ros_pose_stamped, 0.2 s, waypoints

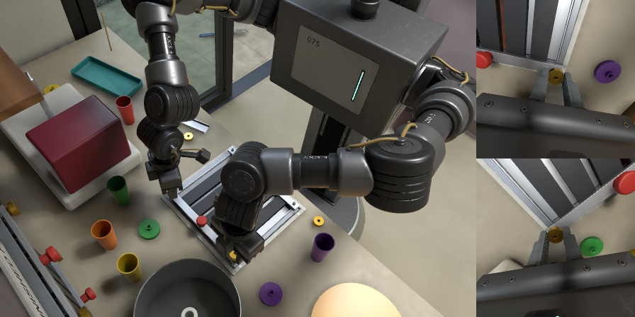R 567 -140 55, 0 0 -100, 54 84 0, 24. L 592 84 58, 4 0 -100, 11 99 1, 24. Base. Camera 855 281 886, -46 -35 -82, -64 77 3
right_pose: {position: {x: 0.5667, y: -0.1405, z: 0.0551}, orientation: {x: 0.283, y: 0.959, z: 0.000, w: 0.001}}
right_gripper: {position: 0.0244}
left_pose: {position: {x: 0.5920, y: 0.0842, z: 0.0580}, orientation: {x: 0.056, y: 0.998, z: 0.003, w: 0.018}}
left_gripper: {position: 0.0244}
base: {forward: 0.0000, left: 0.0000, turn_left: 0.000}

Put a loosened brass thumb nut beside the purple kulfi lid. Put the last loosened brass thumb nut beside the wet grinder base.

right_pose: {position: {x: 0.5604, y: -0.1564, z: 0.0684}, orientation: {x: 0.371, y: 0.929, z: 0.000, w: 0.001}}
right_gripper: {position: 0.0183}
left_pose: {position: {x: 0.5806, y: 0.0994, z: 0.0685}, orientation: {x: 0.387, y: 0.922, z: 0.006, w: 0.009}}
left_gripper: {position: 0.0185}
base: {forward: -0.0001, left: 0.0000, turn_left: 0.000}
